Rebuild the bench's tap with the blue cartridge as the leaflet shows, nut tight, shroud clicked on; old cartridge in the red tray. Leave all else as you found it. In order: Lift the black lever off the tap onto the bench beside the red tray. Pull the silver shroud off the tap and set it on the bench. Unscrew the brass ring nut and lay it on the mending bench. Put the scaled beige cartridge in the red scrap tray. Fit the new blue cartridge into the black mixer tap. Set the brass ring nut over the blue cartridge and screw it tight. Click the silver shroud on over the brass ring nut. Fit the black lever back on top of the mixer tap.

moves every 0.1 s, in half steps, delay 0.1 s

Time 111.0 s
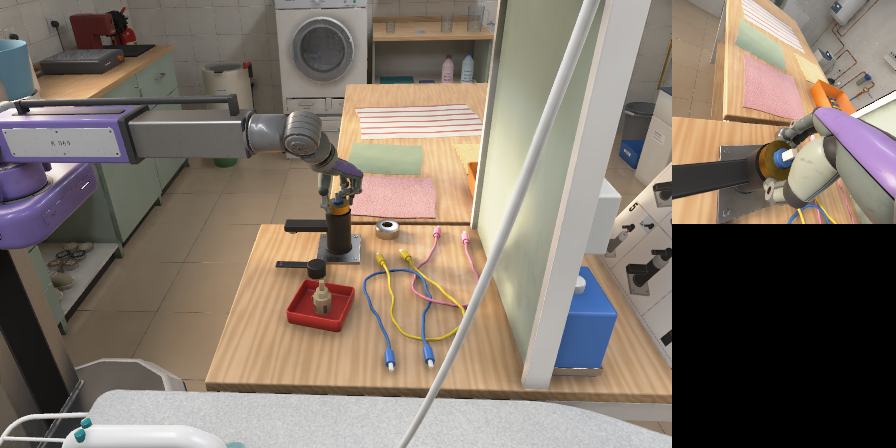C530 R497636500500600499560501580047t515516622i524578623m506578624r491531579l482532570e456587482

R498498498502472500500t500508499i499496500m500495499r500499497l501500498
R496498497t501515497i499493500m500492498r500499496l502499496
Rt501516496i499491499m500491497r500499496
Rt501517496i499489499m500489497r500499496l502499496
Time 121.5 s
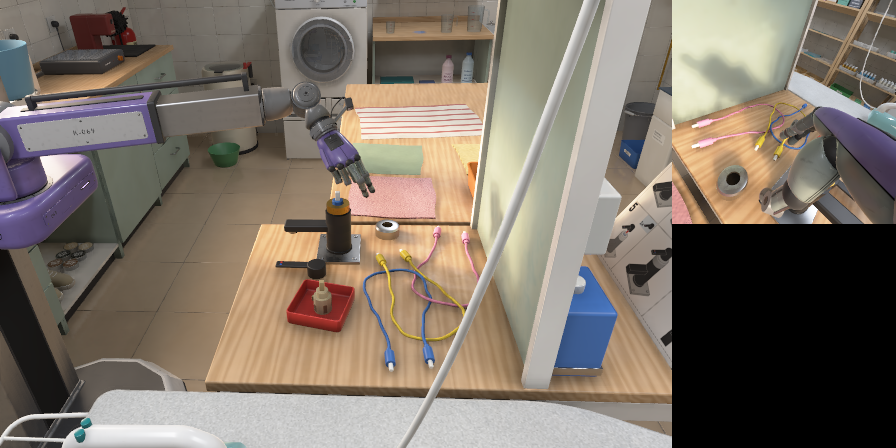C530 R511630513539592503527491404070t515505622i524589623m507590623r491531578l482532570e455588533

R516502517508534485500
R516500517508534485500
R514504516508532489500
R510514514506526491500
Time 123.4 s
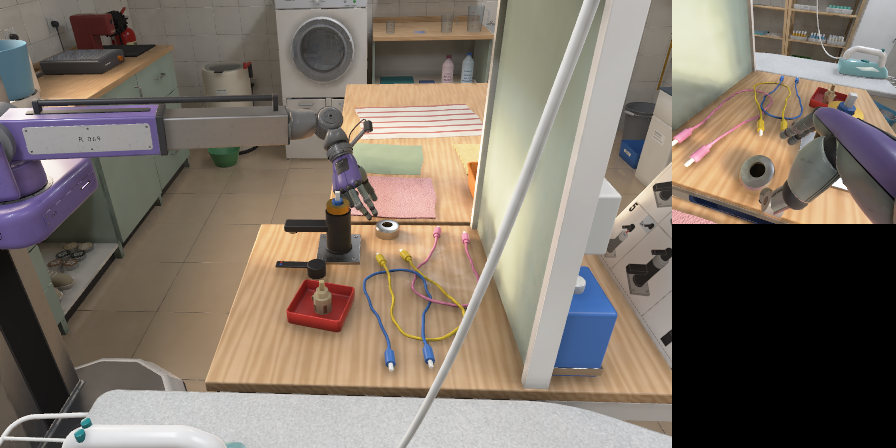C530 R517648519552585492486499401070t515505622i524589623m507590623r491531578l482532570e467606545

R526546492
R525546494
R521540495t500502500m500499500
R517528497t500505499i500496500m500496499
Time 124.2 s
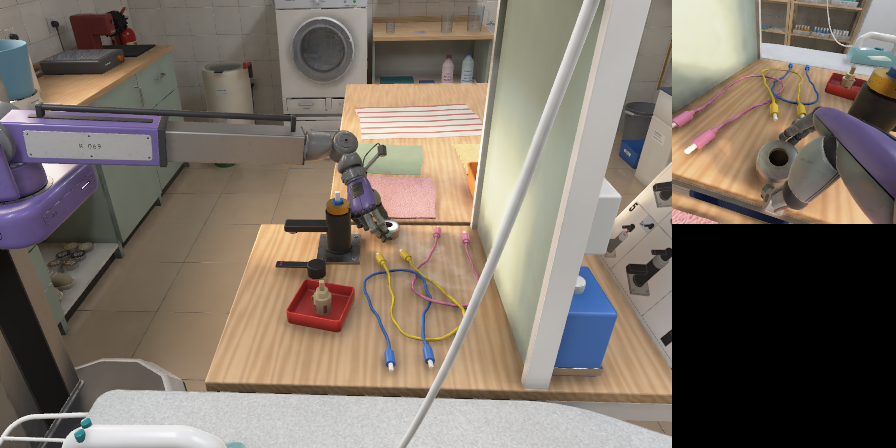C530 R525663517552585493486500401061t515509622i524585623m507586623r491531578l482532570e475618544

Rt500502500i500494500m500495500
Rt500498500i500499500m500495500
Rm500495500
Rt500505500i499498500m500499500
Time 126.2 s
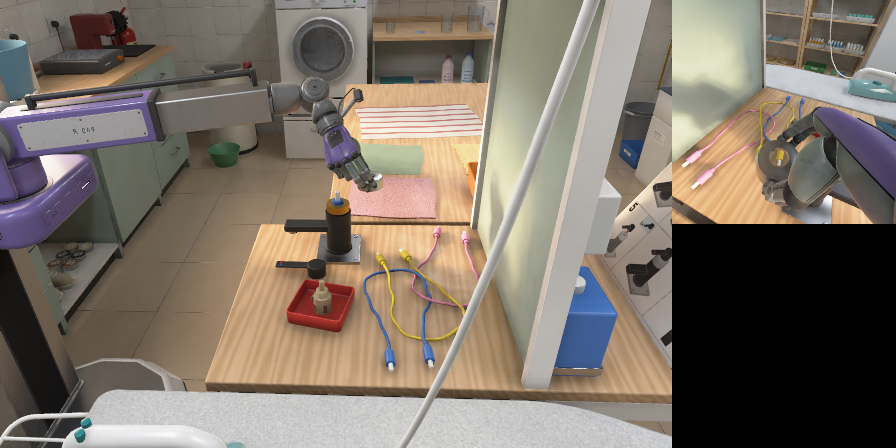C530 R512625509553585502502500400052t515513623i525580623m506579623r492528566l483531556e456585532

R434468455500478500500
R451478466500484500500
R467496479500490500500
R483518489
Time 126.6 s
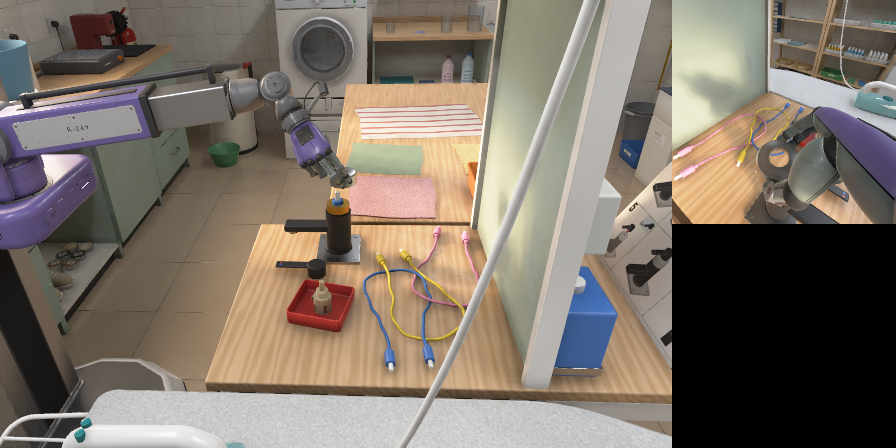C530 R498618501552585510518500402052t515513623i525580623m506579623r492528565l483531556e439580520

R494524497
R498514500
hold
hold
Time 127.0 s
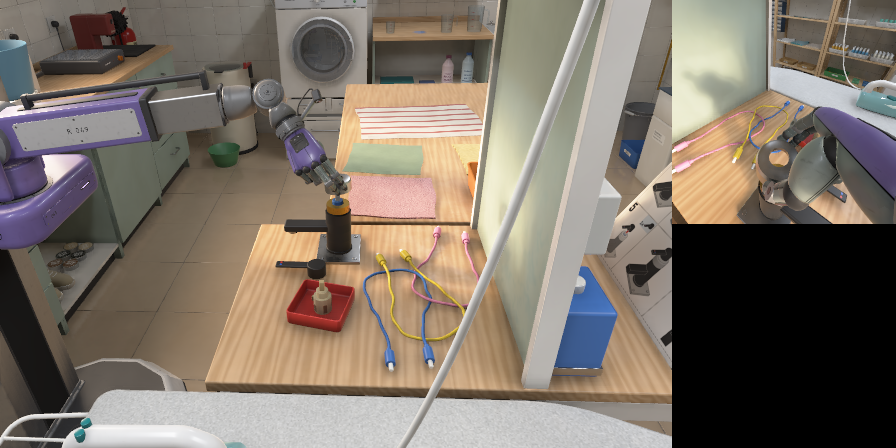C530 R496622499552585511520500402052t515513623i525580623m506579623r492528565l483531556e436583519

R498498498500500502500
R498500500501500504500
R498506500501500508500
R500514500502498511500
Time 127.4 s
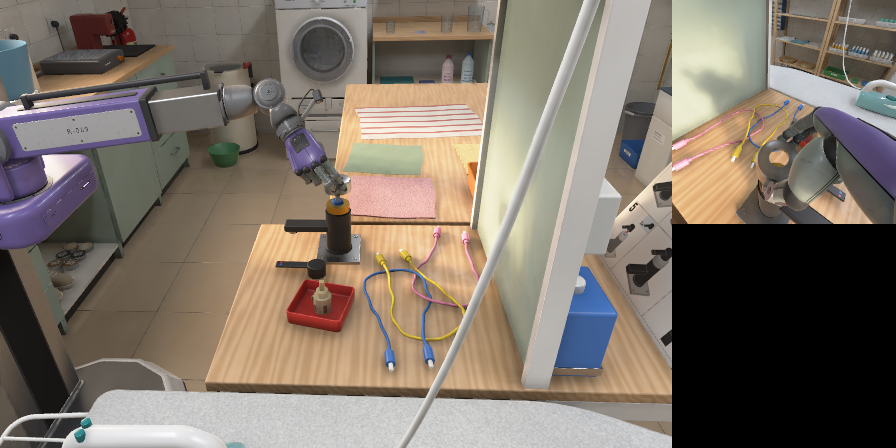C530 R496622500550586511520501402052t515513623i525580623m506579623r492528565l483531556e437583519

R500526500
R498536500
R496536499
R496528497
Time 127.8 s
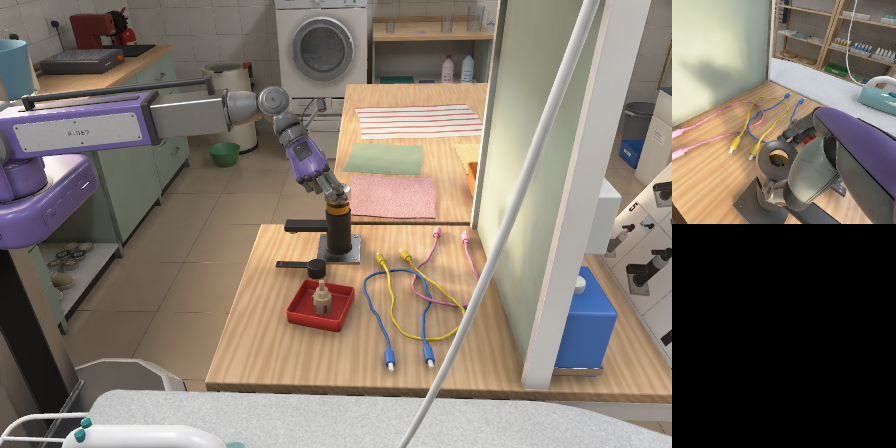C530 R496629500546588512521503402052t515513623i525580623m506579623r492528565l483531556e438586518

R498522498
R498518498i496477496m500480495r500501498
R498518500
R498514500
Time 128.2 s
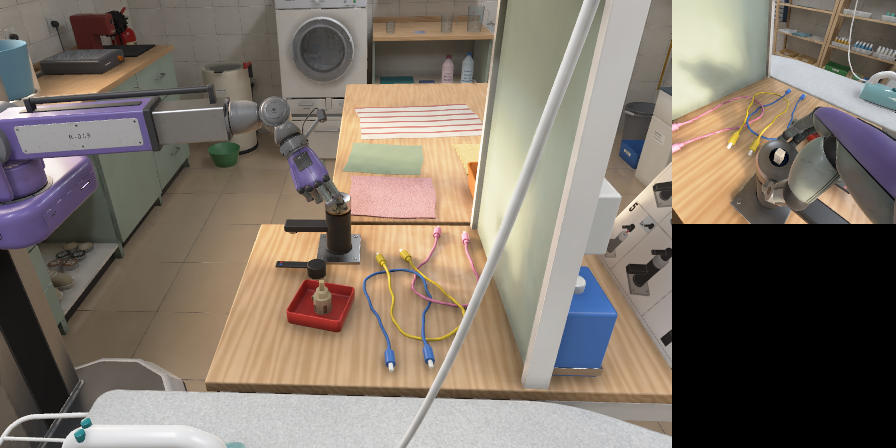C530 R496634500546588512521502402052t515513623i524580623m507580623r492529565l483531556e438591518

R498512500
R498512498
R498512498
R500512498500502502500
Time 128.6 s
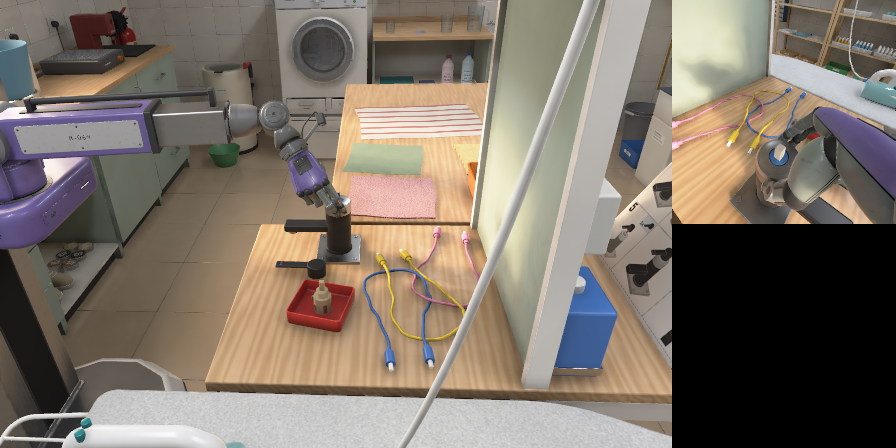C530 R496636500547588512521502402052t516513623i524580623m507579623r492529564l483531556e438593518

R500510498
R500506498
R500500498
R500496498
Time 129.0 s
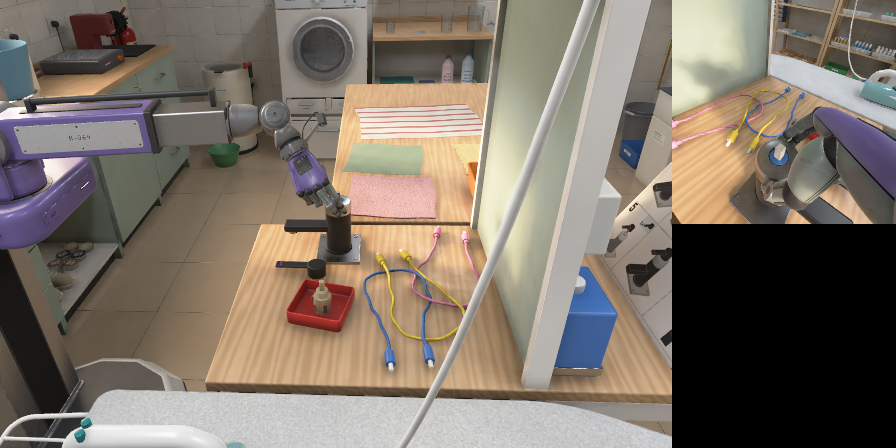C530 R495636500546588512521502402052t516513623i524580623m507579623r492529564l483531556e438593519

R500494498
R498492498
R498492498
hold
hold
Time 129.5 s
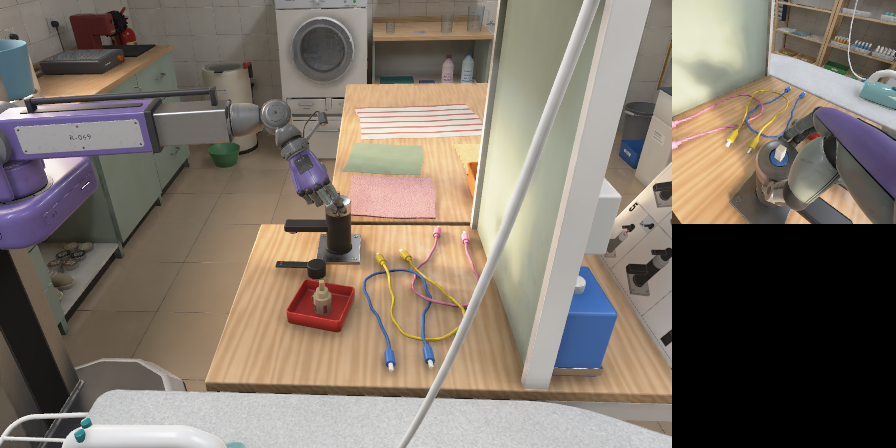C530 R496635500545588512520502402052t515513623i523580623m507579623r492529564l483531556e439592519

R498496498500498498500t501521496i499488499m500490498r500500499
Rt501500500i501500500m501500500r500500501l500500501
R498498498498498500500t500499500i500501500m500501500r499500500l499500500
Rr500500499l500500499
Rt500501500i500501500m500501500r500500499l501500500
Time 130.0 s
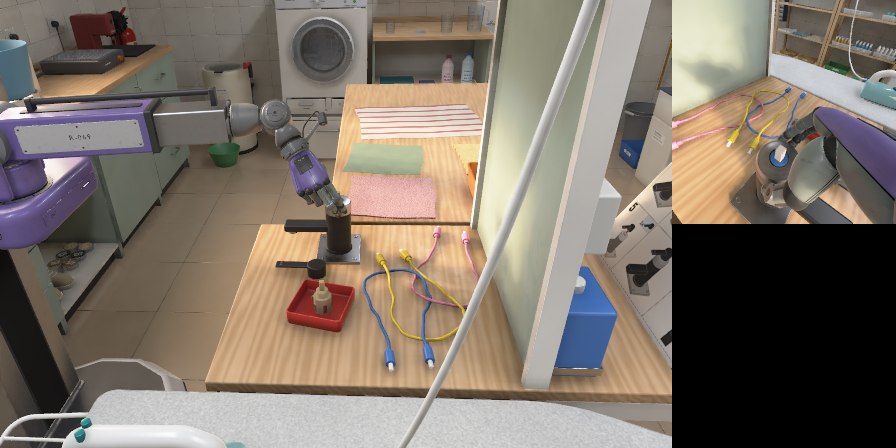C530 R496635500546588512521502402055t515510623i524581623m507581623r492529565l483531556e439592518

Rt500500499i500501500m500501500l501500500
Rt500496499i500505500m500505500r500500501l500500501
Rt500493499i500508500m500508500r500501507l500500506
Ri500508500m500508500r499501506l500499508
Rt500498500i500504500l499501507
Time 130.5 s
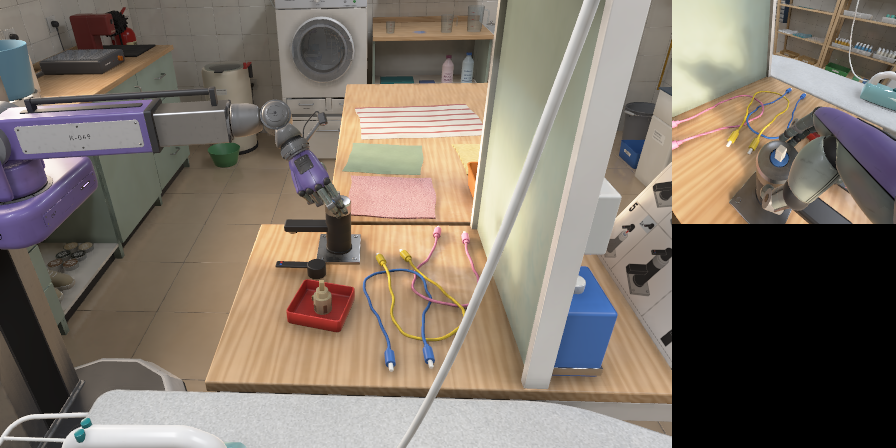C530 R496635500546588511522502402065t515506622i523586623m507586623r492529566l483531557e439593519

R496486499t500504500i500495500m500495500r499502508l499502510
R496464499t500508500i500495500m500495500
R495450493500498498500t500505500i500495500m500495500
R490452486500496498500t500503500i500496500m500496500
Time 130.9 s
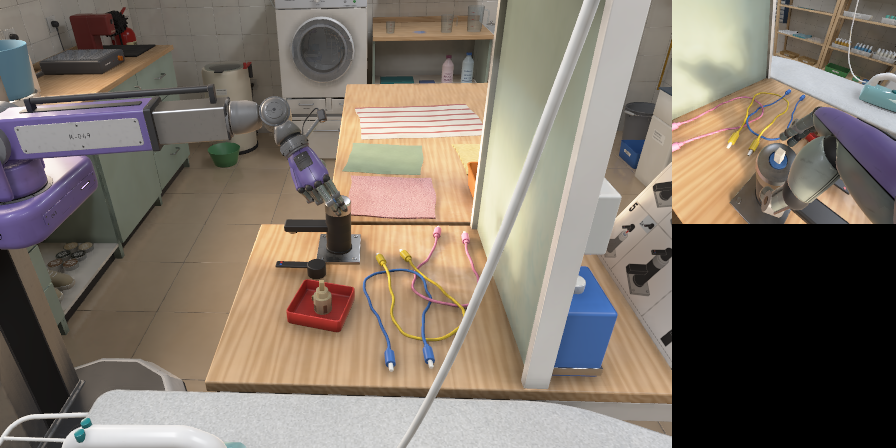C530 R496632500546588512522502402064t515507622i523586623m507586623r491531577l482532568e438590519

R480472471500492498500t500502500
R469502453500484498500t500502500
R457524437501478496500t500501500
R447536425501476496500t500506499i500496500m500496499r500499498l501500500
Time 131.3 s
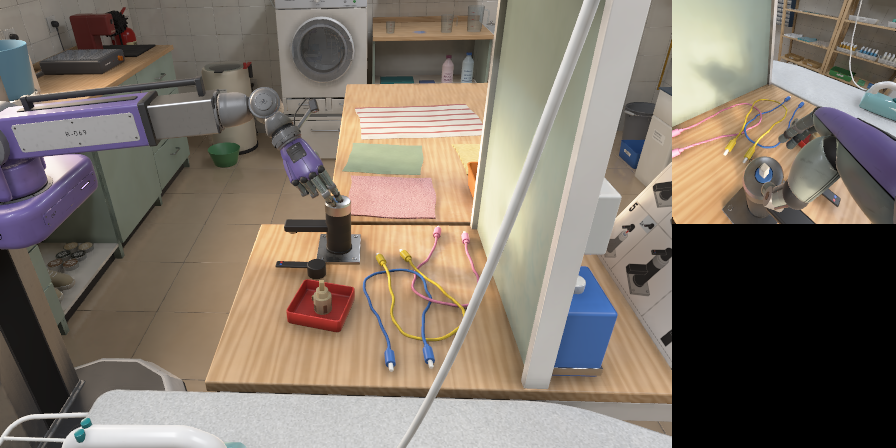C530 R492627494546588515528501404056t515511622i523582623m506582623r491531578l482532570e433586512

R444540420501474496500t500501500i501500500m500500499r500500499l500500501
R446538422501474496500i500501500m500501500
R454532434501478496500i500502500
R465526450500484498500
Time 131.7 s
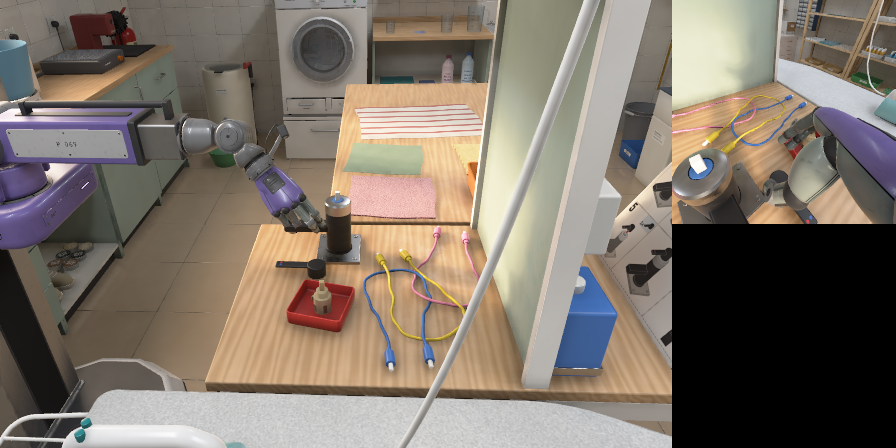C530 R481635479545586524546501411053t515514622i524581623m507581622r491531578l482532570e418594494

R478534470500490498500
R490548486
R495546495
R498522498
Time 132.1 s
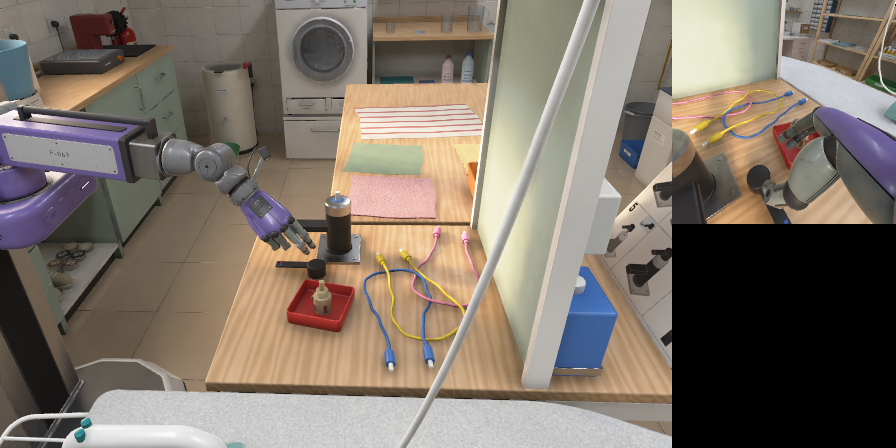C530 R476643472544585528553500415054t515513622i524582623m507582623r491532578l482532570e412601486

hold
hold
R498498500
hold
hold
R500500500
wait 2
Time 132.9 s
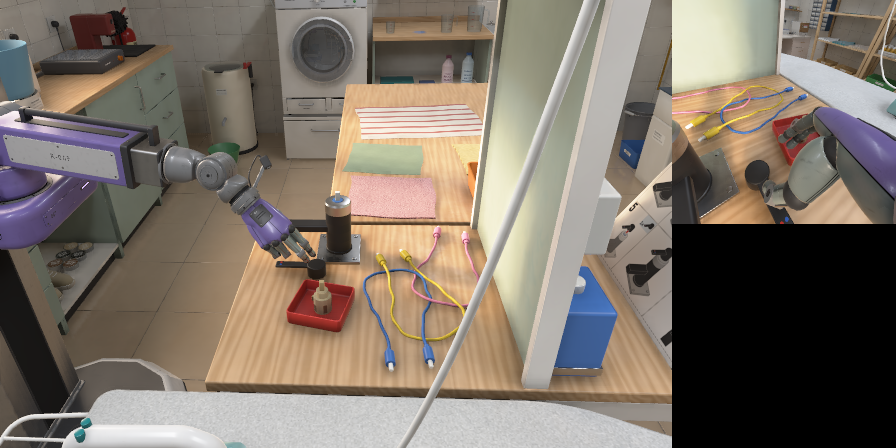C530 R476646472544585528553500415054t515513622i524582623m507582623r491532578l482532570e413603486

hold
R503510505
R511526508
R518540511500502500500
R522548514
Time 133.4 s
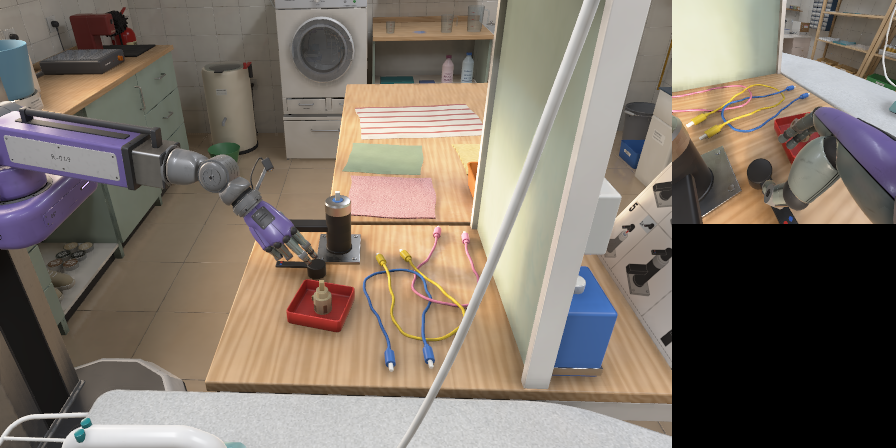C530 R478649473544585528553500415054t515513622i524582623m507582623r491532578l482532570e414605487

R522548514
R518544513t500501500i500498500m500498500
R513530508t500505500i500495500m500495500
R507518505i500495500m500495500
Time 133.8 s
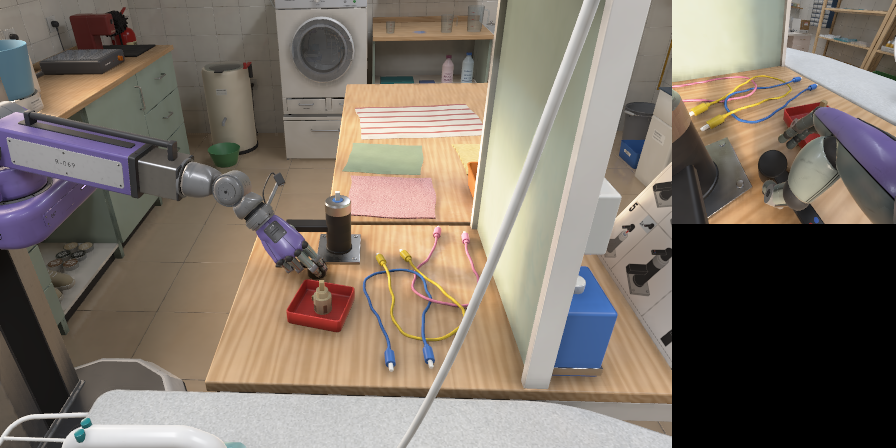C530 R482659476544586527552500415054t515513622i524582623m507582623r491532578l482532570e419614489

R504508503i500495500m500495500
Ri500495500m500495500
Rt500501500i500495500m500495500
Rt500501500i500495500m500495500
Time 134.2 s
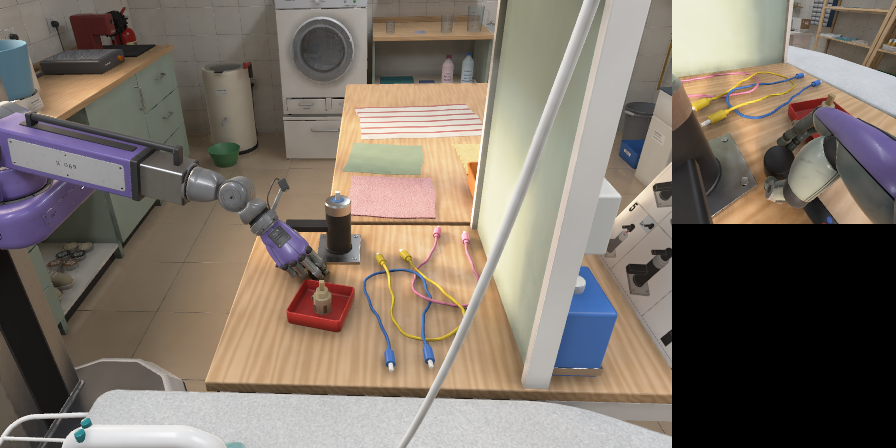C530 R484662477544585527552500415043t515518622i524575623m506576623r491532578l482532570e420616490

Rt500503500i500495500m500495500
Rt500504500i500495500m500495500
Rt500503500i500499500m500499500
Rt501510498i499496499m500496498r500499497l501500498
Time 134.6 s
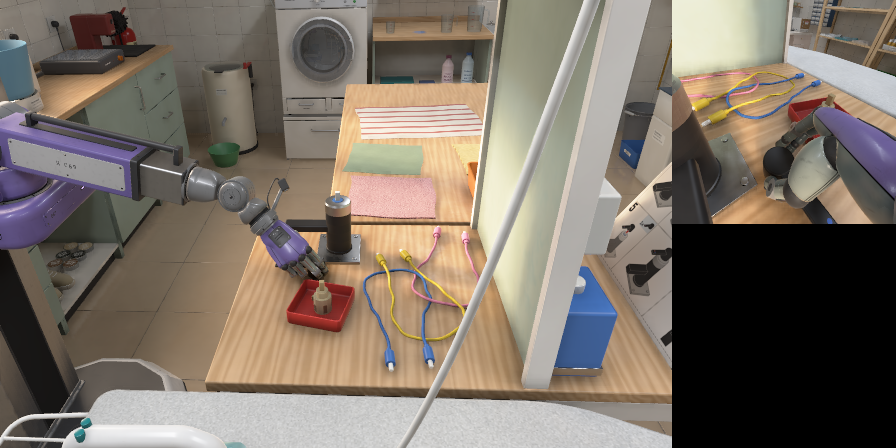C530 R484662477544585527552500415038t515518622i524570623m507571623r491532578l482532570e420616490

Rt501517496i499493498m499493497r500499496l502499496
R498492500t501518495i499492498m499492497r500499496
R498480500t501518496i499491499m500491498r500499496l502500496
R498464500i499491499r500499496l502500496
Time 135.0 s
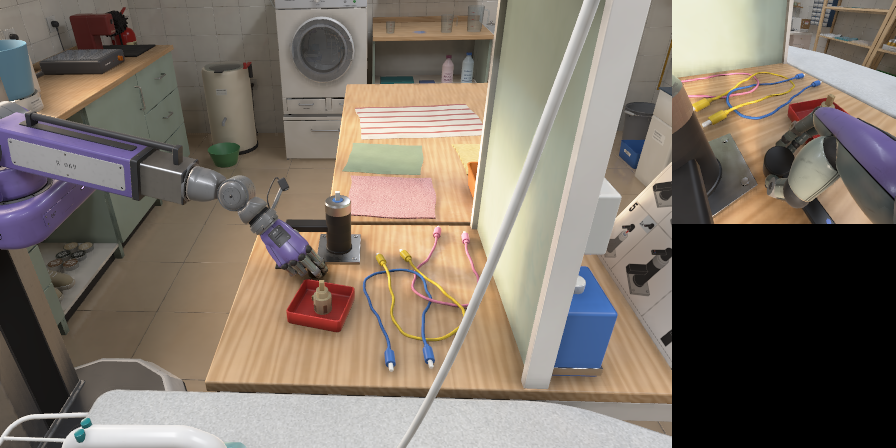C530 R484661477544585527552500415035t515520622i524570623m506571623r491531575l483531566e420616490

R498446498r500499496l501500496
R498424498m500491497r500499496l501499496
R498404500r500499496l500499496
R503396507r500499496
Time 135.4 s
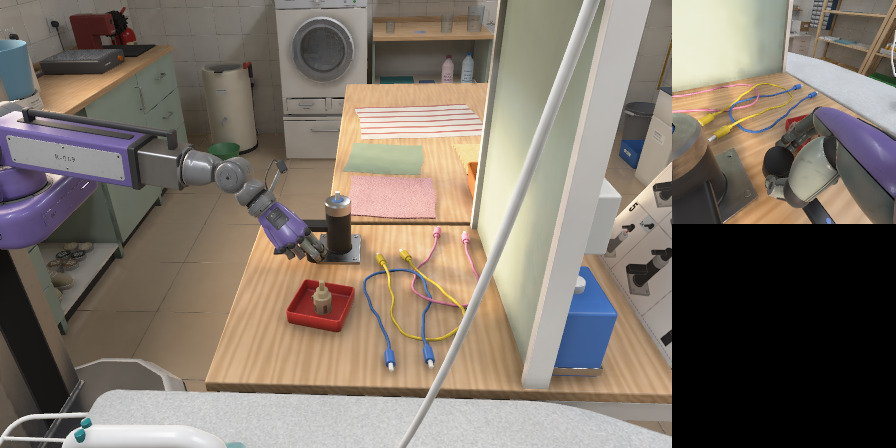C530 R484648477544586527552500415035t515520622i524570623m507570623r492529571l483530561e420607490

R509400518r500499496l500500498
R519412533500500500500r500500496l501501498
R528426553
R536436566r500500497
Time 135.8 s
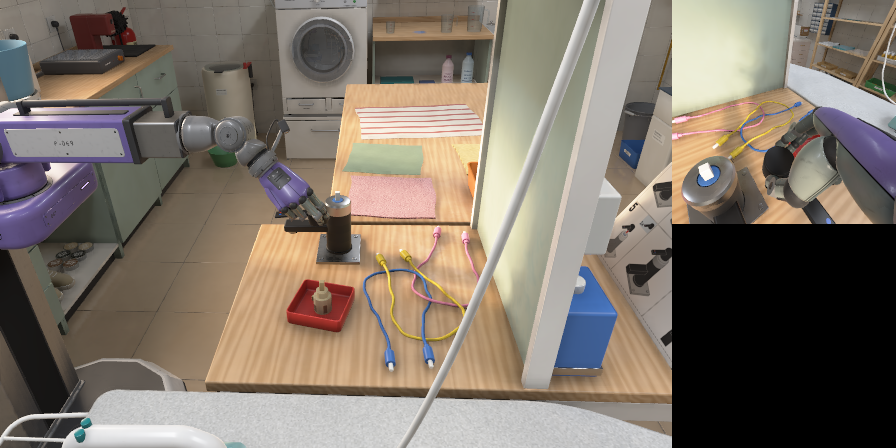C530 R487629482544586527552500414035t515520622i524570623m507570623r492529567l483530557e422590493

R541444573502502500500
R536456565t503518495r500500497
R528468551
R517488533
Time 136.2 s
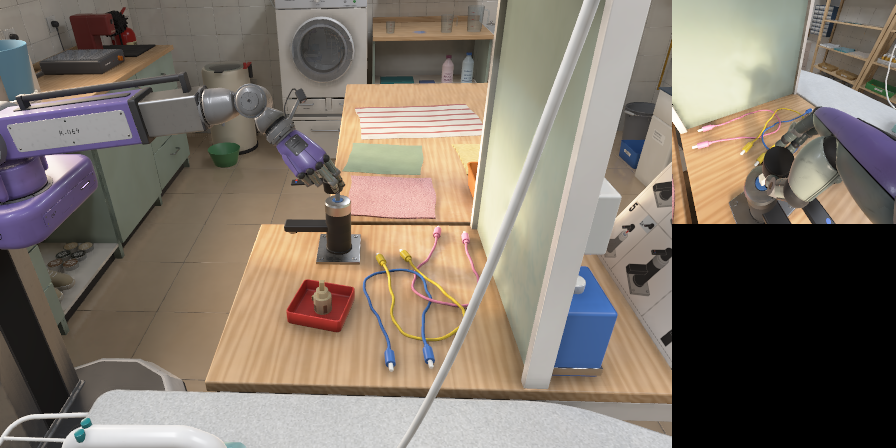C530 R495618496544586527551501414035t515520622i524570623m507570623r492529565l484531556e430580505

R508514515
R499524504
R498514500
hold
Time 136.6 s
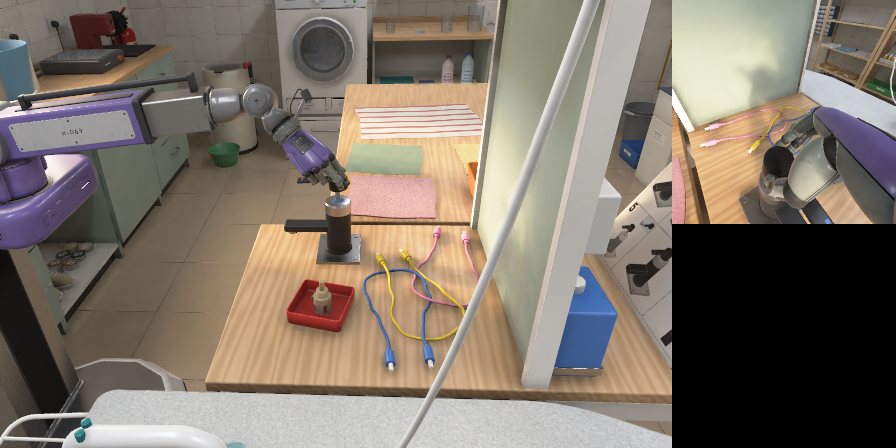C530 R496621500544586527551501414035t516520622i524570623m507570623r492529565l484531556e432582508

hold
R496498497
Rt501517496l500500501
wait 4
R498496498500500502500
